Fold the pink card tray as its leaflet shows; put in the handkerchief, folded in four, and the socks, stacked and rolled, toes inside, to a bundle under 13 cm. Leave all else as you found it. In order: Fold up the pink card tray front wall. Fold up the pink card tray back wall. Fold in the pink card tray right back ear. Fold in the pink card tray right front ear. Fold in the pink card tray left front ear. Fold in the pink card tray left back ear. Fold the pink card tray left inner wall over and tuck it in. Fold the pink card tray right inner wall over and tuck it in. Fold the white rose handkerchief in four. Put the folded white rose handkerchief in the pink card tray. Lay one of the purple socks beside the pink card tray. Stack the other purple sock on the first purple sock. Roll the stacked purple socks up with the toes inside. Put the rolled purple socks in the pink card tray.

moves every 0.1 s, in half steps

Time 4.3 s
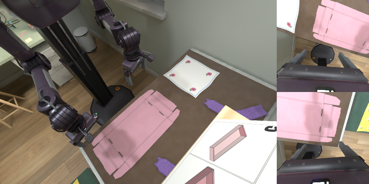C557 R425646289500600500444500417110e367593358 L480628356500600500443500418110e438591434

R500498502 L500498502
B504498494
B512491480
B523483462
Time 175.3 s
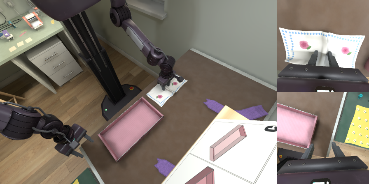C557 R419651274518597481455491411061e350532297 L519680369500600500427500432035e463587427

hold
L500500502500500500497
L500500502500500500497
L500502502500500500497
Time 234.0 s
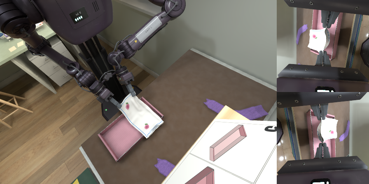C557 R454652325557574465552434445002e350595396 L471652341532574441448566555002e528580413

R483510521498500498500 L483512521
R483510519498500498500 L481512519498500498500
R483510519498500498500 L483510519
R485508518 L485508518
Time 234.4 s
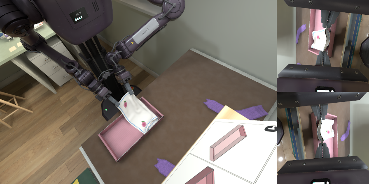C557 R450655329558573464551433446002e346591398 L467655345533573440449567554002e526577406

R488506514498500500500 L485506516498502500500
R490506512 L490504514498500498500
R492504510498500498500 L492502510
hold
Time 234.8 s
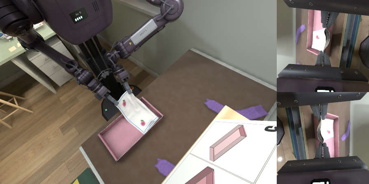C557 R448656331559572463550432447002e344588399 L465656347534572440450568553002e524576402

hold
L500500502
hold
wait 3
Re496502492
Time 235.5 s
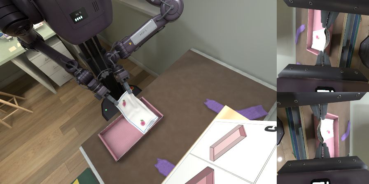C557 R448656331559572463550432447002e344588399 L465656348534572440450568553002e524576402

Re481506471
Re472508453
Re470508447
Re474508445
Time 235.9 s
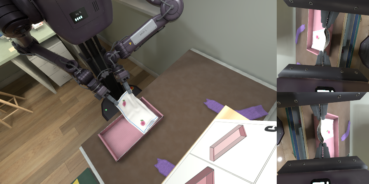C557 R448656331559572463550431447002e339589391 L465656348534572440450568553002e524576402

R500498500e480510447 L500498500
R506496496502500502500e491514458 L504496496502500502500
R512494490504500504500e507518470 L512496490504500504500
R519494485506500506500e519524479 L519494483504502506500
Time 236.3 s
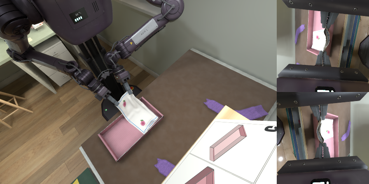C557 R449655330558573464551433446002e336592381 L467655346533574441449566555002e526578406

R523494481508500508500 L523494479506502506500
R527496475510500508500 L527494473510500508500
R531498471512500510500 L529496469512500510500
R531500469514500512500 L533500471512500512500
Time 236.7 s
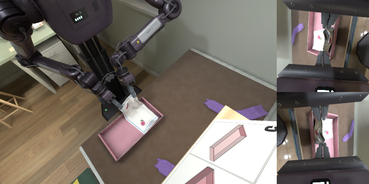C557 R455655324553579470556441442002e344600377 L472655340527580447445558560002e524589425

R529504469514500514500 L535504469512500512500
R529510471514500514500 L535508469514498512500
R529512473516500515500 L533512471514498514500
R529514475516500515500 L533516475514498514500
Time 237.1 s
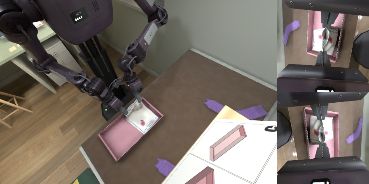C557 R462657317543588479561454436002e361609375 L479657333518588456439545565002e510603436

R529516477516500513500 L533516475514500512500
R529518477514500512500 L531518477514500512500
R531520477514500514500 L531520479514500512500
R529522477514500514500 L529522479514500512500
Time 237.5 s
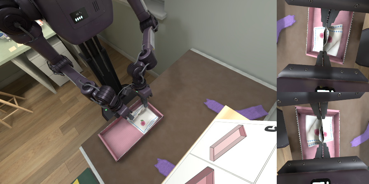C557 R469661311534594489565469431002e380614373 L487662328509593466435532569002e498609430

R529524479514500512500 L529524477514498512500
R527526479512500510500 L527524479514498512500
R525526481512500510500 L523526481512500510500
R523530481510500510500 L521530481510500510500
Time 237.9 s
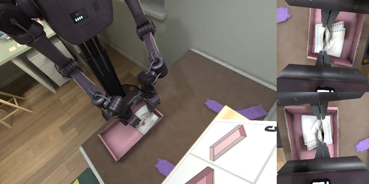C557 R475667307526597498568480429002e394615366 L492667323501597474433519571002e494608419

R521530483510500510500 L521530481510500510500
R515528484508500508500 L515528484508500508500
R510524488506500506500 L510524488506500506500
R506520492504502504500 L506520494504500504500
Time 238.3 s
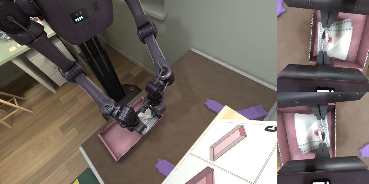C557 R479674303519598505569491428002e402614359 L497674319494598481432509572002e495605410

R504514496502502502500 L506514496502500502500
R500506498
hold
hold
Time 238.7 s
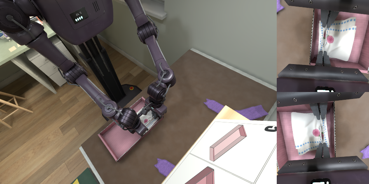C557 R480676301517598506568493427002e403613357 L498677318492598483432507573002e495604408

R500498502500500500511 L500500502500500500511
hold
L498498502
hold
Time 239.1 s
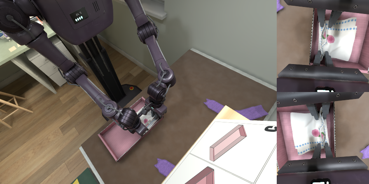C557 R480676301517598507568493427013e403613357 L498677318492598483432507573013e495604408

hold
hold
hold
R498500502
hold
hold
hold
hold
hold
R500498502
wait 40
R500496500e502500486 L500496500
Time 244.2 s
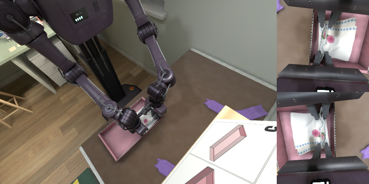C557 R480676302517598507568493427013e403613357 L498677318492598483432507573013e495604408

R502490498 L504490498
R504482494 L504482496
R504476496 L504476496
R504468498 L504468498
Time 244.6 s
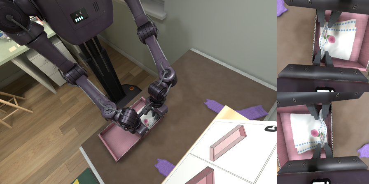C557 R481673300517598507568493427013e404613356 L499674317492598483432507573013e495604407

R502458498 L502456498
R500460498500502500504 L502460500500496500503
R500476498500506498500 L502474502500490500500
R500490500500508498500 L500488502500490500500
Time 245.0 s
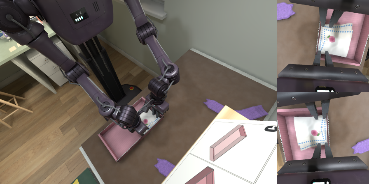C557 R482666300518598506567492426013e406613357 L499666316493598482429507570013e494604406

L500496502
Re506498486
R498498500500504500507 L502494502498496500506
R496490494502510498500 L508488504496488500500
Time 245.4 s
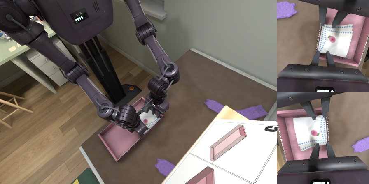C557 R481666299518598506564492424024e406613356 L500665316493598482427508568022e493604406

R496488494502514496500 L510484508496484500500
R498492500e504498492
Re505496484
R498496498500502500510 L502498502500496500509
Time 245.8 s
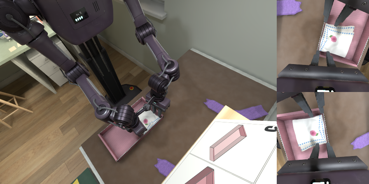C557 R481664299520598505559492420024e406613356 L501663317495598479422509562022e493605408

R498490490502514496500 L516488507496484502500
R499484484502520494500 L526482515494476502500
R496488492500514498500 L516488513496484500500
L504496506
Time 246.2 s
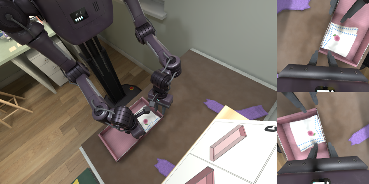C557 R481662296523597504550491414034e406612357 L505661319497597476415510552031e492607412

R498500500500500500500
R500500500
R500496498500502498510 L504496502500496500508
R500490488500512498500 L520490511496484502500
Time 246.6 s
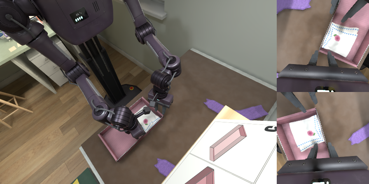C557 R481662295524597504549491413034e407612357 L505661319497597476414510550031e492607412

R501486476502522496519e507498480 L535486521494472502517
R503484468502528494500e509496476 L545488526494468502500
R505488464502528494523 L549490526492468502513
R507490460502528494500 L553492526492468500500
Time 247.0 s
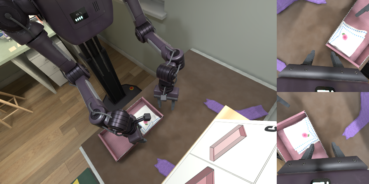C557 R482659289528596500531491405064e408612353 L515659324502596471405510528056e492609418

R509494460502528494509 L555494526494468500509
R513496460500526494500 L557494526492468502500
R513500458500526494510 L559498528492468502508
R515502460500528494500 L559500526494468500500
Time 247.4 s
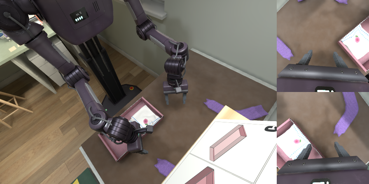C557 R485659279531595495510492401083e409611348 L528658329509594467401510503074e494610425

R517504463502528494500 L561502526494468500508
R517508463502526494500 L561502526492468502500
R519510467500526494500 L561504524492466502503
R521512471500528494500 L561506522492468500500
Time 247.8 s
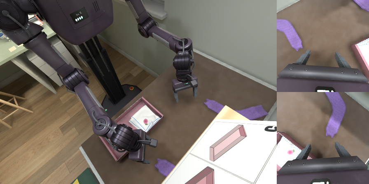C557 R489661271534594490489493401083e410609342 L542659334516592465403509477085e496610431

R519514473502528494503 L559508522492468500500
R519514475502526492500 L557510520494468502500
R519516479500526494500 L558512516494468502500
R519516483500528494500 L556512512492468500500
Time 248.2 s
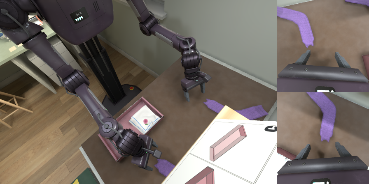C557 R493664265536592485470496405086e412608339 L554661338523591465410506457085e498609433

R516516487502528494500 L552514510492468500500
R514512492502522494500 L548516508492468500500
R510508494500518496500 L544516503494468500500
R506506496500516496500 L538514499494474500500
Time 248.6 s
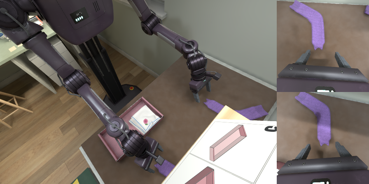C557 R498668262536591479451499413086e414606338 L568666340532589467426502433085e501608432

R504504498500512496500 L530514497496480500500
R500500500500506498500 L528516495498490500500
R500502500 L524520491
R504522492 L520530487
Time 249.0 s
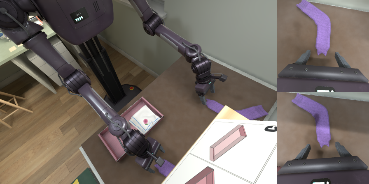C557 R498669262536591477446500416086e415606338 L574669338535588469432500426085e504606428

R510540486 L514538486
R510540486 L512534488
R510530490 L508526490
R506518496 L504516494
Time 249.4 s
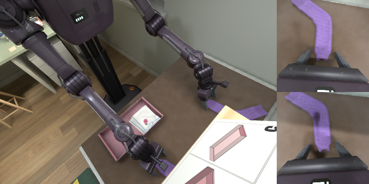C557 R501678258535591477446500416086e419602332 L578678335535588469432500427085e507603421

R502508500 L500508498
hold
hold
R498498500500500500484 L498498502500500500485
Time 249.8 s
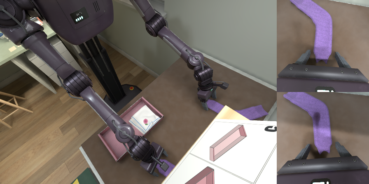C557 R502679258536591477446500416086e420601331 L578679335535588469432500427085e507602420

hold
hold
hold
hold
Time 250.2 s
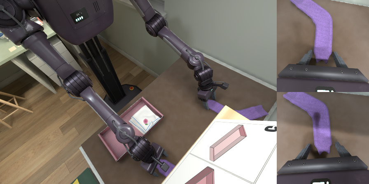C557 R502679258536591477446500416085e420601331 L579680335535588469432500427071e507602420

hold
R498496502500500500485 L498498502500500500485
hold
R498498502 L498496500
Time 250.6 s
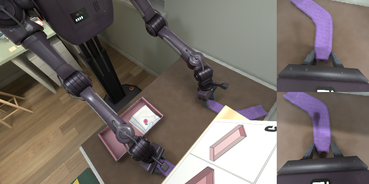C557 R502679258535591477446500416055e420601331 L579680335534588469432500427055e507602420

hold
hold
R498498502500500500490 L498498502500500500490
R498498502500500500490 L498498502500500500490
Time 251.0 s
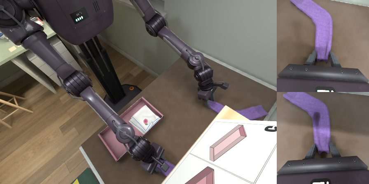C557 R502679258535591477446500416045e420601331 L579679335534589469432500427045e507602420

R498496502500500500496 L498498502500500500496
hold
R496498502500500500497
hold
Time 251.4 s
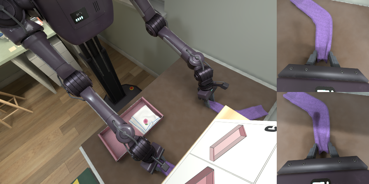C557 R502679258535591477446500416038e420601331 L579680335534589469432500427040e507602420

hold
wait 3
R498498502500500498503
hold
hold
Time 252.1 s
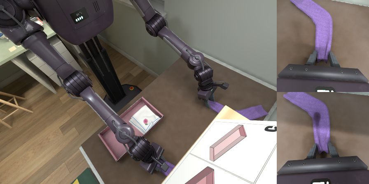C557 R502679258536591477446500416039e420601331 L579680335534589469432500427040e507602420

hold
R498496502500500500497
hold
hold
R496498502498500500496
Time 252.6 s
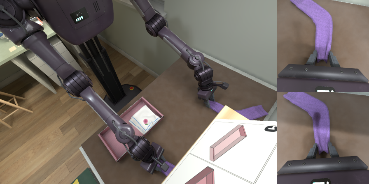C557 R502679258536591477446500416037e420601331 L579680335534589469432500427040e507602420

hold
R498498502500500500503
R498496500
hold
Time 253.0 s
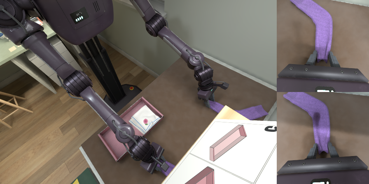C557 R502679258536591477446500416037e420601331 L579680335534589469432500427040e507602420

hold
hold
hold
hold
R498498502
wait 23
R498498502500500500490 L498496500500500500490
